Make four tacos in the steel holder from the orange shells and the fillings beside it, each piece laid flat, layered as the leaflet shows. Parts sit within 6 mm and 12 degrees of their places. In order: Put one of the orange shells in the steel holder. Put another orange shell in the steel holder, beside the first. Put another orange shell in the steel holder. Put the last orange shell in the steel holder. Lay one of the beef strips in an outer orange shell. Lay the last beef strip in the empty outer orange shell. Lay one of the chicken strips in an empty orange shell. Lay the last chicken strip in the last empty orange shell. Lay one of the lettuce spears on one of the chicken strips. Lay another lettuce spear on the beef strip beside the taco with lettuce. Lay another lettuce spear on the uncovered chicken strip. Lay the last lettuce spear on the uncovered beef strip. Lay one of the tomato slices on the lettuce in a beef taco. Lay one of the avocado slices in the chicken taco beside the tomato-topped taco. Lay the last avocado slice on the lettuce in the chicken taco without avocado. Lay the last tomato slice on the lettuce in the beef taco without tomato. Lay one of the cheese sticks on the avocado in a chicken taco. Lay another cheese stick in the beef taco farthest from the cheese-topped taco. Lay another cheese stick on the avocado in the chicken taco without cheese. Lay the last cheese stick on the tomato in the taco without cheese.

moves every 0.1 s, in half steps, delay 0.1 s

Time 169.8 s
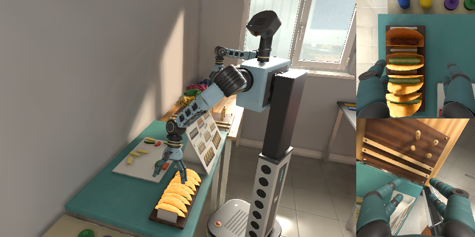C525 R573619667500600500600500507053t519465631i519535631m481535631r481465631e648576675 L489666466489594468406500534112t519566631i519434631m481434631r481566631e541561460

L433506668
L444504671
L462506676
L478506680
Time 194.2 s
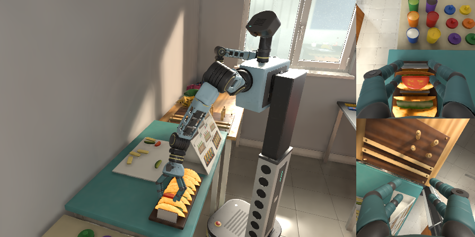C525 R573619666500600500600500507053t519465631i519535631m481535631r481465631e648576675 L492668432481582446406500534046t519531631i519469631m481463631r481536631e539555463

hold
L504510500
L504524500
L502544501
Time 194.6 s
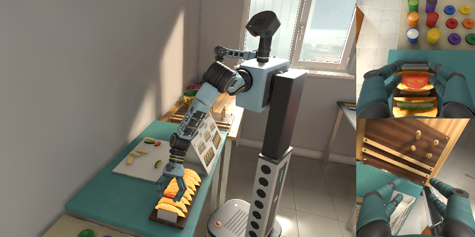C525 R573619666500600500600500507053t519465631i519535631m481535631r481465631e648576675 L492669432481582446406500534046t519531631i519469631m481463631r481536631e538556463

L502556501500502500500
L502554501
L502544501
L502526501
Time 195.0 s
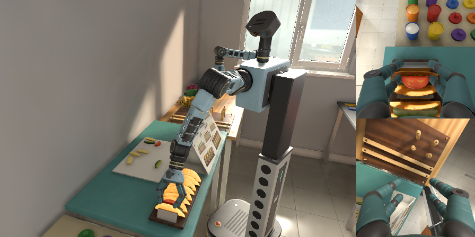C525 R573619666500600500600500507053t519465631i519535631m481535631r481465631e648576675 L492677431480582446406500535046t519531631i519469631m481463631r481536631e534562463

L504514502
hold
hold
hold
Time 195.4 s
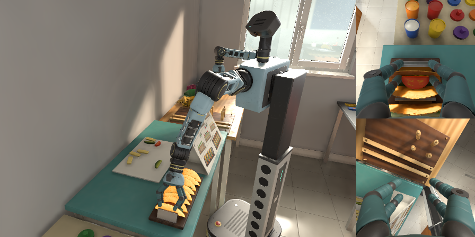C525 R573619666500600500600500507053t519465631i519535631m481535631r481465631e648576675 L492679432480582446406500535046t519531631i519469631m481463631r481536631e533564463

hold
Lt500504500i500495501m500499500r500501500
Lt500513500i500487501m500492500r500508500
Lt500517500i500482500m500487500r500513500
Lt500514500
hold
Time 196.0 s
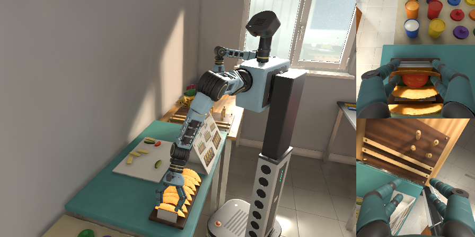C525 R573619666500600500600500507053t519465631i519535631m481535631r481465631e648576675 L492679432480582446406500535073t519545631i519456632m481455632r481545632e533564463

hold
hold
L503494499
L503482499
L501462503500498500500
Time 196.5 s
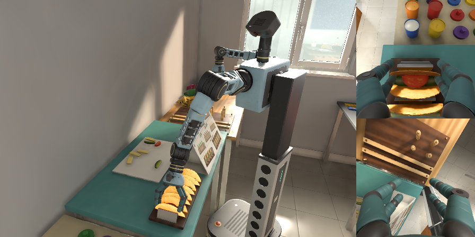C525 R573619666500600500600500507053t519465631i519535631m481535631r481465631e648576675 L492679432480582446406500535083t519550631i519451631m481451631r481549632e533563463

L499428515502490501500e537454494
L497406537503480499500e542444497
L490420576505456498500e523468498
L483452617508436497500
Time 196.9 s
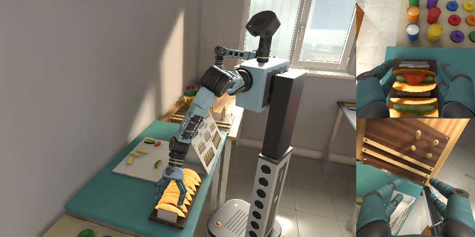C525 R573619666500600500600500507053t519465631i519535631m481535631r481465631e648576675 L491669434483582445404500529083t519550631i519450631m481450631r481549632e538556463

L476486649512420499500
L474504666513412500500
L473510672513408500500
L476512674513406502500
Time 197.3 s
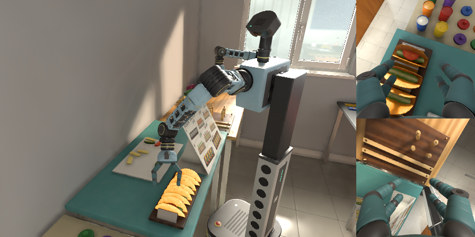C525 R573619667500600500600500507053t519465631i519535631m481535631r481465631e648576675 L488666456505585448401499489084t519550631i519450631m481450631r481550631e531564465

L477510677513406502500
L477510677512406504500
L474510678511408505500
L475510676510408507500
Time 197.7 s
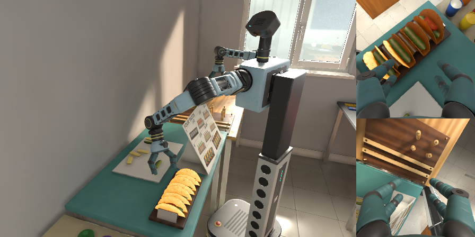C525 R573619666500600500600500507053t519465631i519535631m481535631r481465631e648576675 L484668483527589462419500442084t519550631i519450631m481450631r481550631e520575471

L476510670507412508500
L478510657507418508500
L483508626505434507500
L489504593504452506500
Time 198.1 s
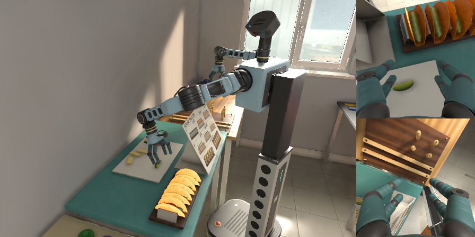C525 R573619666500600500600500507053t519465631i519535631m481535631r481465631e648576675 L480670510537591480454500411084t519550631i519450631m481450631r481550631e512584479

L495502554
L500500527503486504500
hold
L502498501502498501500
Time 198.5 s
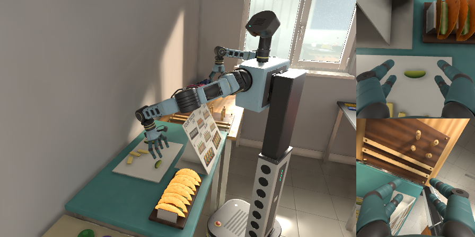C525 R573619666500600500600500507053t519465631i519535631m481535631r481465631e649576675 L479670519537592487469500405084t519550631i519450631m481450631r481550631e511585482

hold
hold
L503512499
L503526499
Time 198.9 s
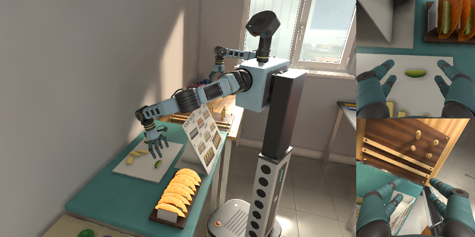C525 R573619666500600500600500507053t519465631i519535631m481535631r481465631e649576675 L479670519537592488469500405084t519550631i519450631m481450631r481550631e511585482

L503552499
L503570499
L503578499
L503574499
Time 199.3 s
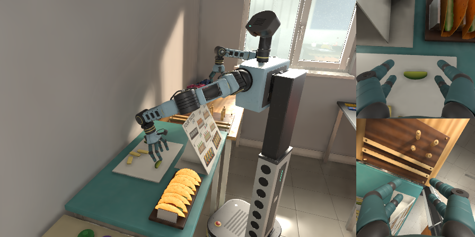C525 R573619666500600500600500507053t519465631i519535631m481535631r481465631e649576675 L479678519538592488469500405084t519550631i519450631m481450631r481550631e509590485

L503560499
L503544499
L503526499
L503512499
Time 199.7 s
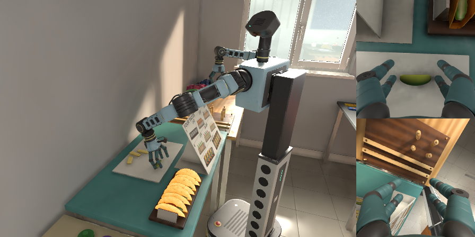C525 R573619666500600500600500507053t519465631i519535631m481535631r481465631e649576675 L479688519538592488469500405084t519550631i519450631m481450631r481550631e508594488

hold
hold
Lr500501500
hold
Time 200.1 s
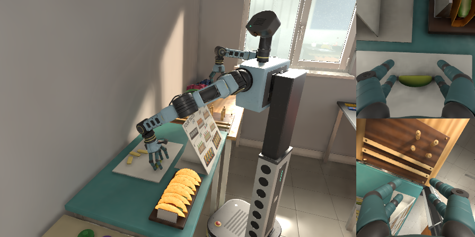C525 R573619667500600500600500507053t519465631i519535631m481535631r481465631e648576675 L479689519537592488469500405084t519550631i519450631m481451631r481550631e508594488

Lt500496500i500506501m500504500r500496500
L503500499i500506500
L503498499t500496500
Lt500496500i500503500m500505500r500495500
Lt500496500i500502500r500495500
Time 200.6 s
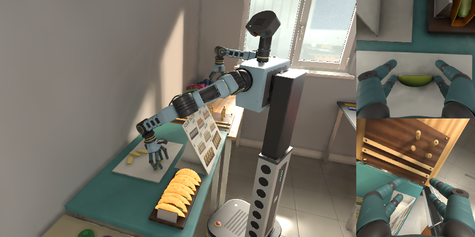C525 R573619667500600500600500507053t519465631i519535631m481535631r481465631e648576675 L479688519537592488469500405073t519545631i519456631m481453631r481548631e509594488

Lt500501500i500501500m500501500r500499500
Lt500498500i500505500m500504500r500496500
hold
hold
L502498501i500498500m500501500
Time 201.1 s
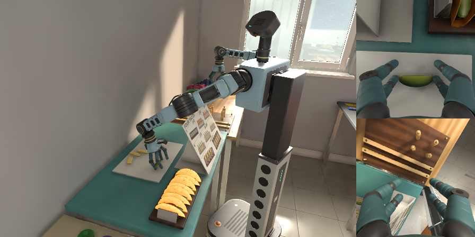C525 R573619666500600500600500507053t519465631i519535631m481535631r481465631e649576675 L479688519537592488469500405066t519542631i519460631m481457631r481544631e509594488

Lm500501500
L503498499t500496500i500502500m500501500r500499500
L504498493500504500500t500498500i500505500m500504500r500496500
L504498484500510500500
L503498468500522500500t500499500i500505500m500505500r500495500
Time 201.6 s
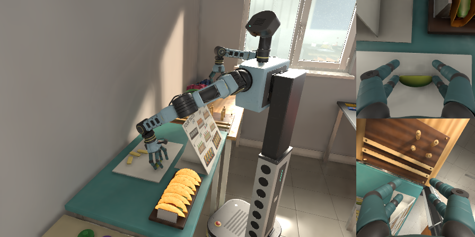C525 R573619667500600500600500507053t519465631i519535631m481535631r481465631e649576675 L479688518537592487467500405061t519540631i519463631m481457631r481544631e509593487

L502498452500532500500r500495500
L502498438500540500500
L502498429500546500500
L501498427500548500500
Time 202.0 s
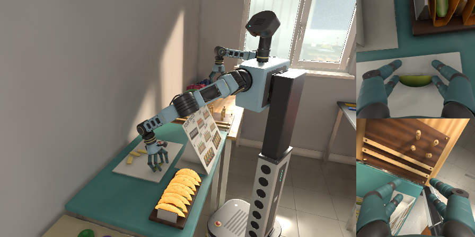C525 R573619666500600500600500507053t519465631i519535631m481535631r481465631e649576675 L479688510534592481450501413057t519539631i519465631m481457631r481543631e510591485

L502498425500550500500
L501498427499548502500
L501498427499548502500
L501498428499546502500
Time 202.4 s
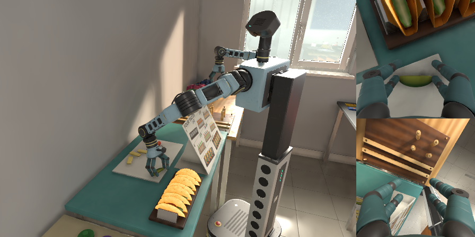C525 R573619666500600500600500507053t519465631i519535631m481535631r481465631e648576675 L478688498528592473429500429057t519539631i519466631m481457631r481543631e512588481

L501498431500546500500
L501500436500544500500
L501498440498540499500
L502498452498532499500
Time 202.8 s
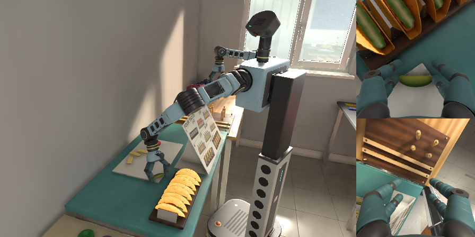C525 R573619666500600500600500507053t519465631i519535631m481535631r481465631e648576675 L478688487520592467414500448057t519539631i519466631m481457631r481543631e514585477

L500498464500524500500
hold
hold
hold
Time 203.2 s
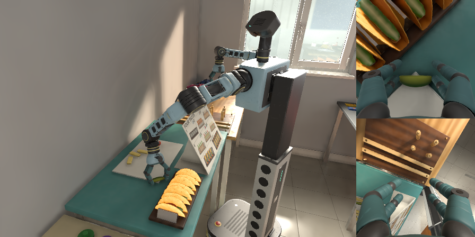C525 R573619666500600500600500507053t519465631i519535631m481535631r481465631e648576675 L478688483517592465410501457057t519539631i519466631m481457631r481543631e515583476

hold
L503502499
L503506499
L503508499
L503510499
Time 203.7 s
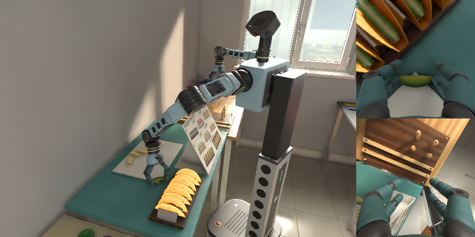C525 R573619667500600500600500507053t519465631i519535631m481535631r481465631e648576675 L478689483517592465410501457057t519539631i519466631m481457631r481543631e515583476

hold
hold
hold
L503496499
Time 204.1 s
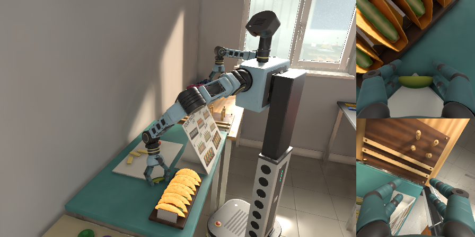C525 R573619666500600500600500507053t519465631i519535631m481535631r481465631e648576675 L478690483517592465410501457057t519539631i519466631m481457631r481543631e515584476

L503484499
L503466499
L502430501
L505400498500502500500
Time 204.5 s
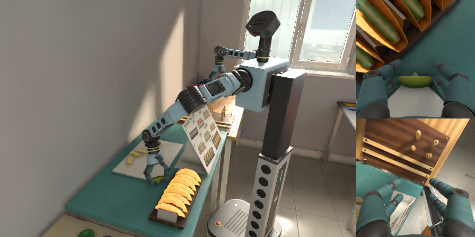C525 R573619666500600500600500507053t519465631i519535631m481535631r481465631e648576675 L478686483517592465409500457057t519539631i519466631m481457631r481544631e516581475

L511376488498510499500e544436457
L521374468495520497500e558432453
L540408435490540497500
L558452404487560495500
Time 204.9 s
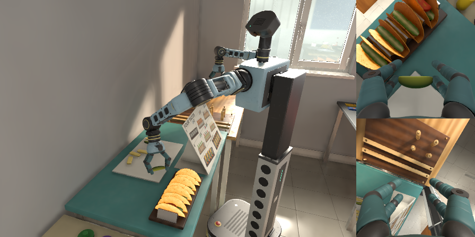C525 R573619667500600500600500507053t519465631i519535631m481535631r481465631e648576675 L480668479513591462406500466057t519539631i519466631m481457631r481544631e524570468

L572488382482574495500
L578504374481580497500
L578508378482578500500e558432487
L572508389484574501500e554442491
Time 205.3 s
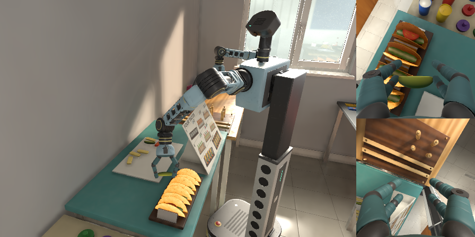C525 R573619666500600500600500507053t519465631i519535631m481535631r481465631e648576675 L490667460496587451400499506057t519539631i519466631m481457631r481544631e534559464

L561504416488558501500
L545502442491542500500
L528500467496524500500
hold
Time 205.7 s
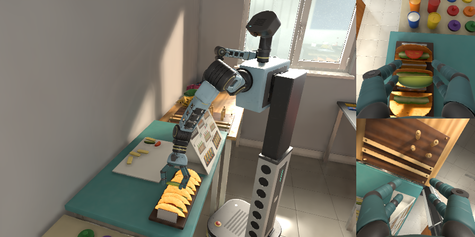C525 R573619666500600500600500507053t519465631i519535631m481535631r481465631e648576675 L497668448482584449406500533057t519539631i519466631m481457631r481544631e539554464

hold
hold
hold
hold
L503510499
